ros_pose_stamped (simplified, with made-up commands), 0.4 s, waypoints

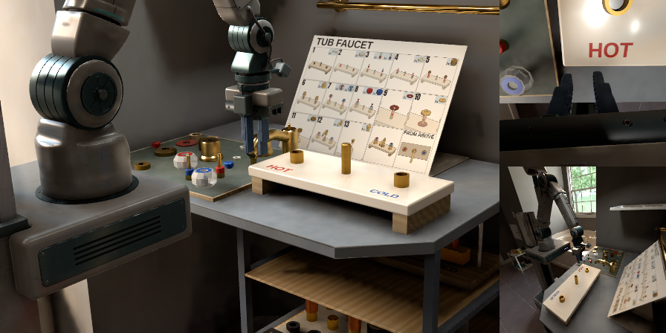R 450 -13 105, 1 0 -100, 7 -100 0, 24. Base. Camera -558 -961 496, 69 66 -30, 68 -73 -4
pose: {position: {x: 0.4504, y: -0.0126, z: 0.1047}, orientation: {x: -0.999, y: -0.036, z: -0.003, w: 0.002}}
gripper: {position: 0.0242}
base: {forward: 0.0000, left: 0.0000, turn_left: 0.000}

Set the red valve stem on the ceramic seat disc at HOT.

pose: {position: {x: 0.4751, y: 0.1204, z: 0.0916}, orientation: {x: -0.998, y: -0.059, z: -0.002, w: -0.001}}
